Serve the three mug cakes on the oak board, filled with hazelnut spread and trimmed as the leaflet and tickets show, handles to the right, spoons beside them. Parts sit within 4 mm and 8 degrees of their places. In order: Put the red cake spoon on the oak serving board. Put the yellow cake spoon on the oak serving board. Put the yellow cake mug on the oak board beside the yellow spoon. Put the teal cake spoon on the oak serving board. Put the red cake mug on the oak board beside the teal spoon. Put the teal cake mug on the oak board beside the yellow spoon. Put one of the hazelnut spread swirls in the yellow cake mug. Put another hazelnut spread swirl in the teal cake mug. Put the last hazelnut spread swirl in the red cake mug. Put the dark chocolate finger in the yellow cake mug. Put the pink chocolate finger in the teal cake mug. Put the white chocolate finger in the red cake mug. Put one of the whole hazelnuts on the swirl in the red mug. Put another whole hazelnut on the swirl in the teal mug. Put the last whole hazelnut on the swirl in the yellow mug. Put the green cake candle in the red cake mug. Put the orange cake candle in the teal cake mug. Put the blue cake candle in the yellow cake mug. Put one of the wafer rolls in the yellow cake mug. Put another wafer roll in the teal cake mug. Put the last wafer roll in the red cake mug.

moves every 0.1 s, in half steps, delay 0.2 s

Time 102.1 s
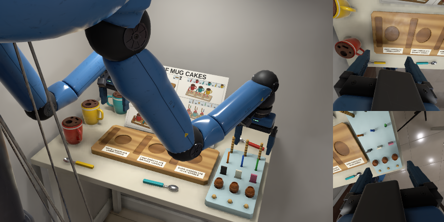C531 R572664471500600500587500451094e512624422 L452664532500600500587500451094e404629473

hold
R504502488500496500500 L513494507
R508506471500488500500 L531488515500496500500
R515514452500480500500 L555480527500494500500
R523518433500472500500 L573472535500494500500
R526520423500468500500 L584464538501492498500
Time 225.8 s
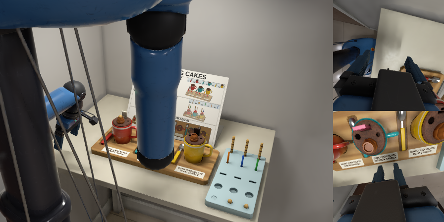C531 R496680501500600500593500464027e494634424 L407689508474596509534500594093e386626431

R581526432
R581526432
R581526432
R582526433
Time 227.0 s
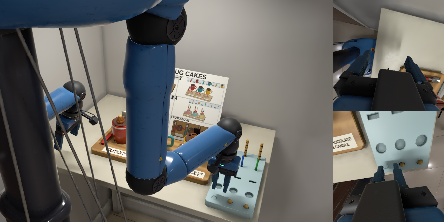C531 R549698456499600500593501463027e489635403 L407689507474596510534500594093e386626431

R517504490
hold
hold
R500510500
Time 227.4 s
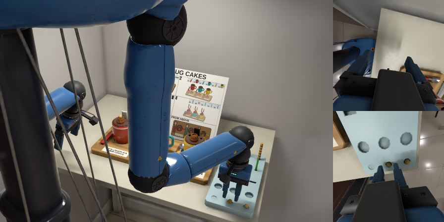C531 R556700450500600500593500463027e490635405 L408689507473596510534500594093e386626431

R500522500
R500524500
R500520500
R500512500
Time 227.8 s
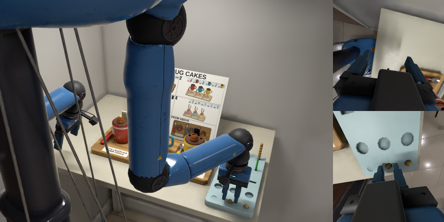C531 R555703450500600500593500463027e491635405 L407689507473596510534500594093e386626431

hold
hold
hold
R500500500500500500483
hold
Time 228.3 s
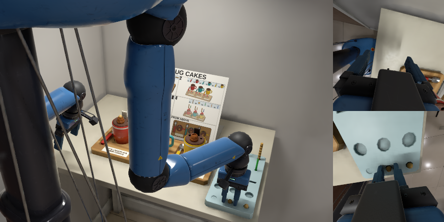C531 R555705450500600500593500463027e491635405 L407689507473596510534500594093e386626431

hold
hold
R500498500
hold
R499490502
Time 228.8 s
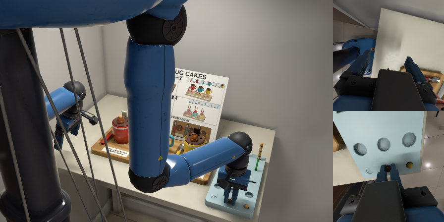C531 R555705450500600500593500463014e491635405 L407689507473596510534500594093e386626431

R497474505
R483464517
R466462537
R449466554
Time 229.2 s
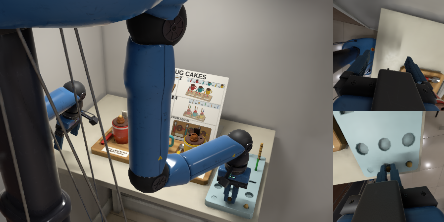C531 R555702451500600500593500463013e491635405 L407689507473596510534500594093e386626431

R437472568
R432472574
R432468577
R431466576
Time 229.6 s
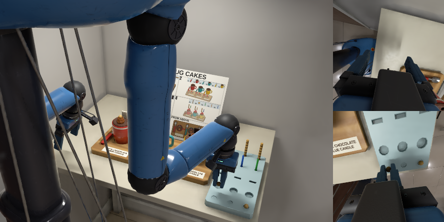C531 R545695462501600499593499463013e491635403 L407689507473596510534500594093e386626431

R431466576
R430468578502498501500
R430468578
R430468578
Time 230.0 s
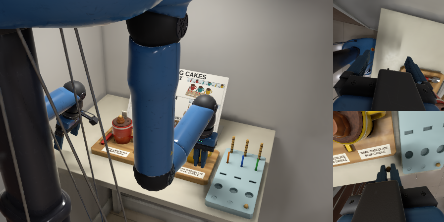C531 R530688479501600499593499463013e494635407 L407689507473596510534500594093e386626431

R430468578
R431470579
R432468577
R431470576
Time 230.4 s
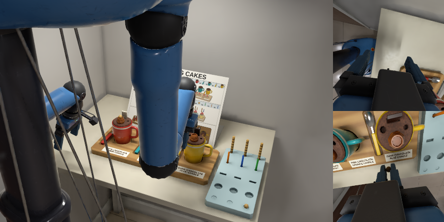C531 R514681496501600500593499464013e497635419 L407689507473596510534500594093e386626431

R431476576
R439484567
R453496552
R471504531
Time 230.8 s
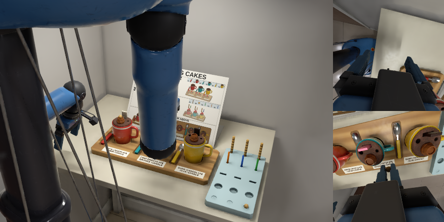C531 R499675512501600500593499464013e495631434 L407689507473596510534500594093e386626431

R489502512
hold
hold
hold
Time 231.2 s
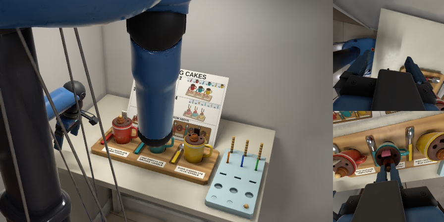C531 R492675520501600500593499464013e494629441 L407689508473596509534500594093e386626431

hold
R500508500
R500514500
R501514498
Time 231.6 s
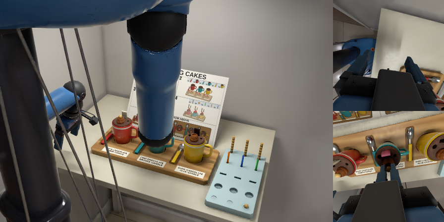C531 R492674520500600500593500464013e494629441 L407689507473596510534500594093e386626431

R501510498
R500506500
hold
hold
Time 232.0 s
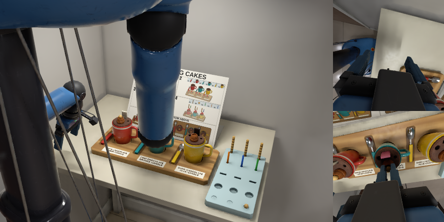C531 R492677520500600500593500464013e494629441 L407689507473596510534500594093e386626431

R500500500500498500514
hold
hold
hold
hold
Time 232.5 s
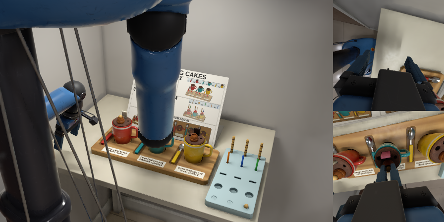C531 R492677520500600500594500465015e494629441 L407689507473596510534500594093e386626431

hold
R500490500
R501474498
R509468491500502500500
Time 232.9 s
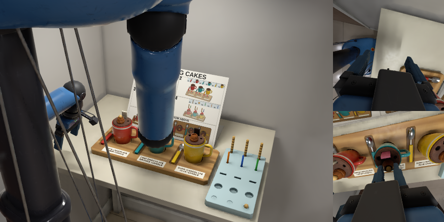C531 R492677520500600500594500465027e494629441 L407689507473596510534500594093e386626431

R521472478
R537484462500504500500
R554498448500506500500
R565510436500508500500
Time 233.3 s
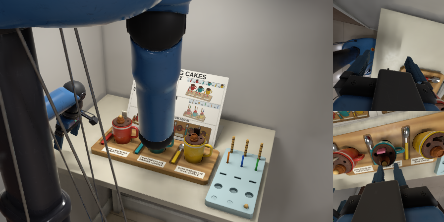C531 R495671517500600500593500464027e494630439 L407689508474596509534500594093e386626431

R571518432500508500500
R571526432498506499500
R569530431498506499500
R568532433500508500500
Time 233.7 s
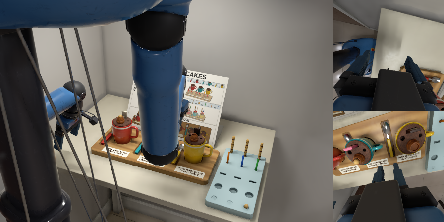C531 R510674503500600501591500458027e497633427 L408689507473596510534500594093e386626431

R568532433500508500500
R569530431498506499500
R571530432500506497500
R571530432500508497500
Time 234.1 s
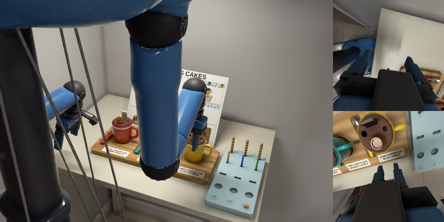C531 R525681488499600500588501453027e497635415 L407689508474596509534500594093e386626431

R571530432498508499500
R571530432498508499500
R571530432498508499500
R571530432498506499500
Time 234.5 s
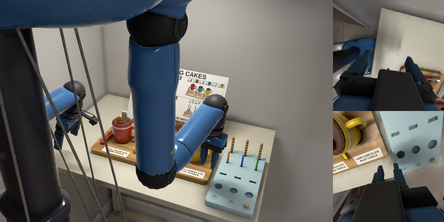C531 R540688473500600500586501449027e495635408 L407689507474596510534500594093e386626431

R571530432500506497500
R571530432500508497500
R569530434498508499500
R561524443498506499500
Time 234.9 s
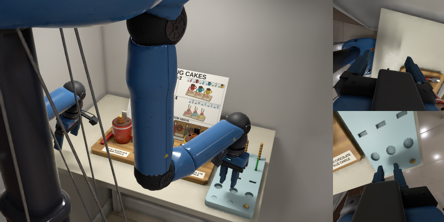C531 R556694458500600500583500444027e494635407 L407689507474596510534500594093e386626431

R546518457
R529510474498502499500
R513504489
hold
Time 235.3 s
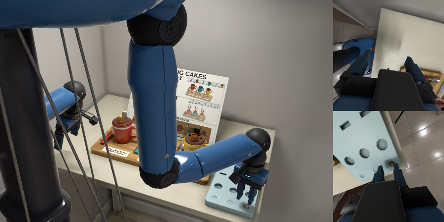C531 R567699446500600500581500441027e497635409 L408689507473596510534500594093e386626431

hold
R500510500
R500522500
R500524500
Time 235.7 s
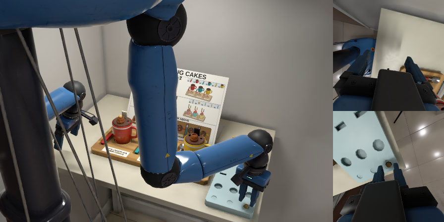C531 R568700446500600499580500441027e498635409 L407689507473596510534500594093e386626431

R500520500
R500512500501502498500
R500504500
hold
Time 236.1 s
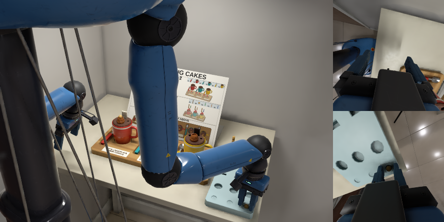C531 R568705446500600499580500440027e498635409 L408689507473596510534500594093e386626431

hold
R500500500500500500483
hold
hold
hold
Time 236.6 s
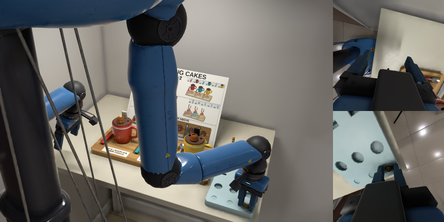C531 R568705446500600500580500440027e498635409 L407689507473596510534500594093e386626431

hold
hold
R499490502
R498472503
R490464515
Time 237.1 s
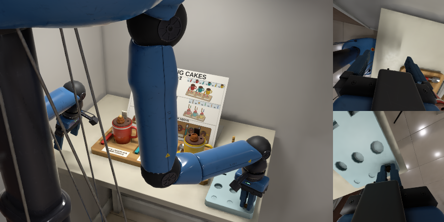C531 R568705446500600500580500440013e498635409 L407689507473596510534500594093e386626431

R478464534
R466466552
R455466566502498501500
R450464573
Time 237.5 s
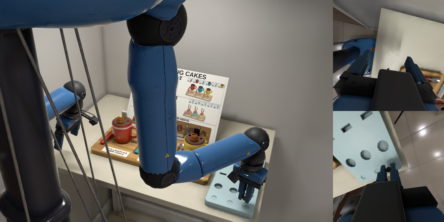C531 R566698449501600500580499440013e497635409 L407689507473596510534500594093e386626431

R451460575
R451460575
R450462577
R450462577
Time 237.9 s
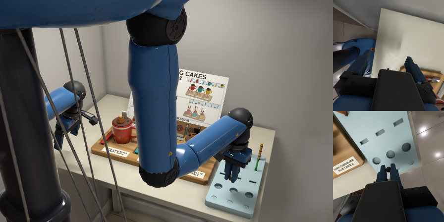C531 R555690465501600500580499440013e497635410 L407689507473596510534500594093e386626431

R450462577
R450462577500498500500
R451462578
R451466578
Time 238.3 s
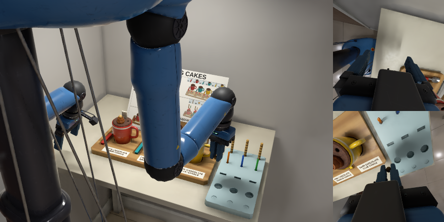C531 R544682481501600500580499440013e500635416 L407689507473596510534500594093e386626431

R450470577500500503500
R455482566
R467496550
R479504532
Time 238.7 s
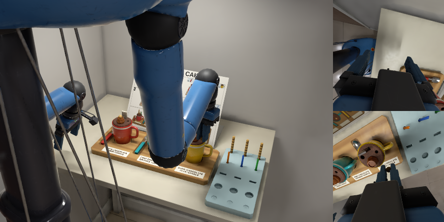C531 R533674499501600500581499441013e503633427 L407689507473596510534500594093e386626431

hold
hold
hold
R500500500
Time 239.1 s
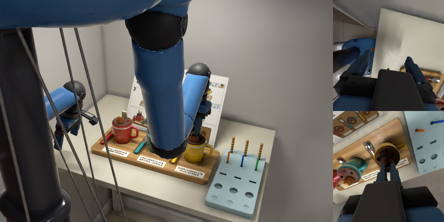C531 R528674506500600499581499441013e503632432 L407689508473596509534500594093e386626431

hold
R500506500
R500512500
R500514500
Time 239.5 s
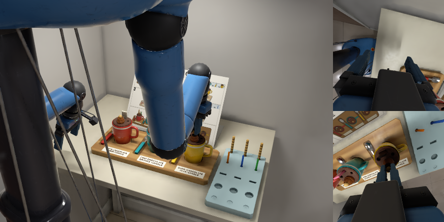C531 R528674506500600500581500441013e503632432 L407689507473596510534500594093e386626431

R501512498
hold
hold
hold
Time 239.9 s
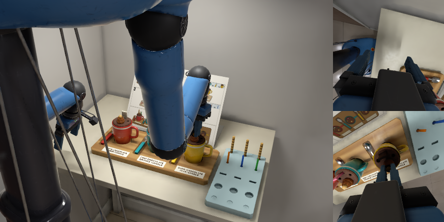C531 R528677506500600500581500441013e503632432 L407689507473596510534500594093e386626431

R499500502500500500510
hold
hold
hold
R503490500
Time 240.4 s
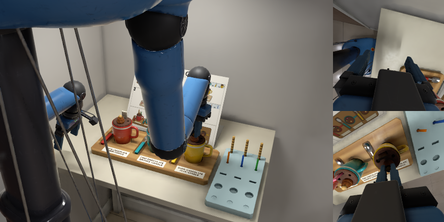C531 R528677506500600500581500441018e503632432 L407689507473596510534500594093e386626431

R504472498500498500500
R511466495500494500500
R525474493500488500500
R541488490500482500500
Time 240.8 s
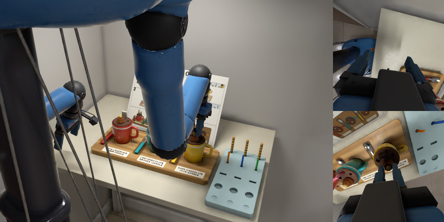C531 R529675506500600500581500442023e503632432 L407689507473596510534500594093e386626431

R557502486500474500500
R566512483500468500500
R568518485501466498500
R565520485501466498500
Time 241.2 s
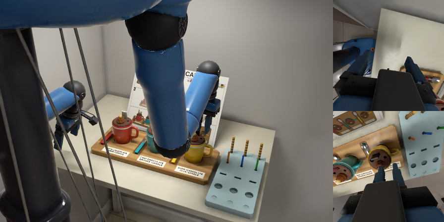C531 R537672504500600500589500453023e506631433 L407689507474596510534500594093e386626431

R562522485500466500500
R562522485498466499500
R564522487500468497500
R565522485501466498500
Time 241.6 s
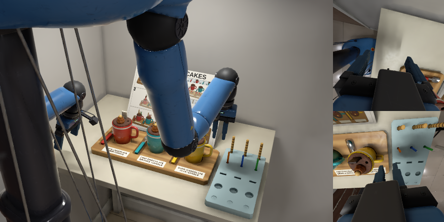C531 R552676500499600501598501478023e510630433 L407689507473596510534500594093e386626431

R565522485500466500500
R565522485500466500500
R564520487501466498500
R564520487500468497500
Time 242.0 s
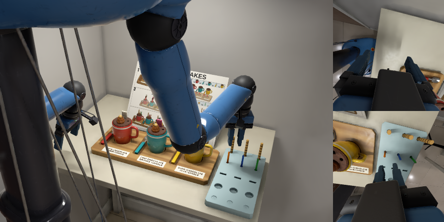C531 R566681497500600500600500504023e517628435 L407689507474596510534500594093e386626431

R562520485498468499500
R554518487500472500500
R541514490501478498500
R526508494500486497500
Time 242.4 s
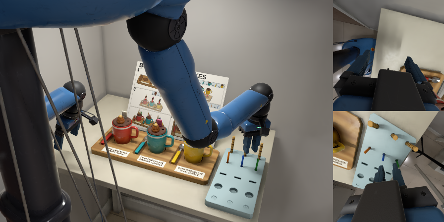C531 R580686494500600500596500529023e524625438 L407689507474596510534500594093e386626431

hold
hold
hold
R500500500
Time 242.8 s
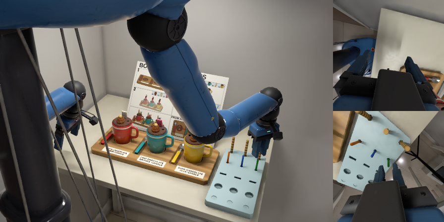C531 R587688493500600500592500540023e528623439 L408689507473596510534500594093e386626431

R500510500
R500526497
R500538497
R500538500
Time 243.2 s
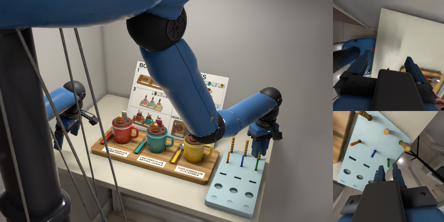C531 R586689493501600500592500540023e528623439 L407689507473596510534500594093e386626431

R500528500
hold
hold
hold
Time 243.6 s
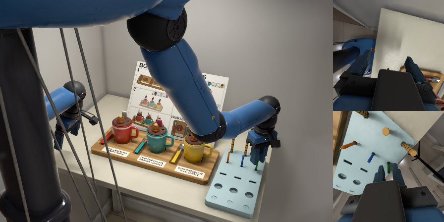C531 R586697493500600500592500540023e529623439 L408689507473596510534500594093e386626431

hold
R500500500
R500500500500500500483
hold
hold
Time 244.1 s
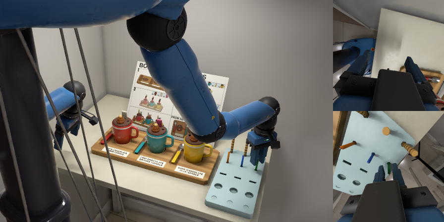C531 R586697492500600500592500540023e529623439 L407689507473596510534500594093e386626431

hold
R500496500
R500482500
R499468502
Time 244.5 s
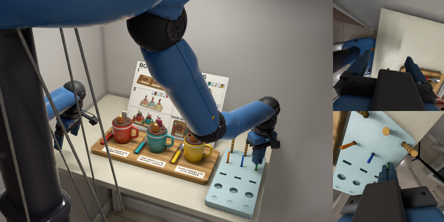C531 R586697493500600500592500540006e529623439 L407689507473596510534500594093e386626431

R493464507
R485466514
R473470527
R458474541
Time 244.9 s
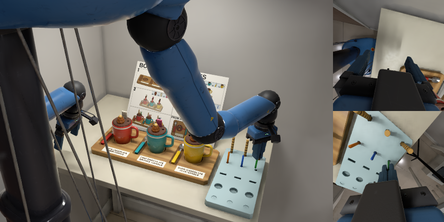C531 R585691494501600500592499540006e528623439 L408689507473596510534500594093e386626431

R440478556
R426480562
R416480563
R409478555
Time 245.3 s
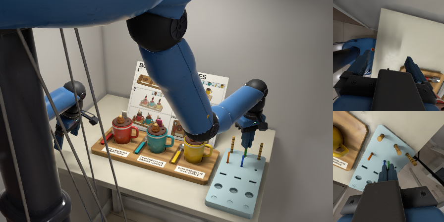C531 R575685504501600500592499540006e524624442 L408689507473596510534500594093e386626431

R405476550
R404474542
R400472539500498503500
R400474539
